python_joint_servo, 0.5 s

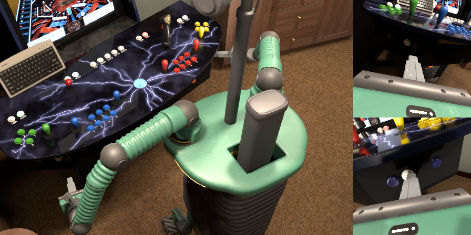R joints 39 89 4 57 -92 -68 35, 665 -340 917, 74 63 -26, 65 -76 0, 0. L joints 103 81 0 69 67 86 -152, 199 659 946, 96 -9 -26, -9 -100 0, 0. Torso joints 750. Base. Camera -775 666 2280, 60 -31 -74, -47 -88 -1
right.servo_j([0.677, 1.546, 0.072, 1.002, -1.605, -1.190, 0.618])
right.gripper.move(0.000)
left.servo_j([1.794, 1.413, -0.007, 1.204, 1.174, 1.507, -2.649])
left.gripper.move(0.000)
torso.move(0.750)
base.move(0.000, 0.000, 0.000)

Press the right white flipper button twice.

right.servo_j([0.783, 1.485, 0.060, 1.121, -1.666, -1.250, 0.559])
left.servo_j([1.792, 1.417, -0.006, 1.200, 1.175, 1.505, -2.648])
torso.move(0.751)
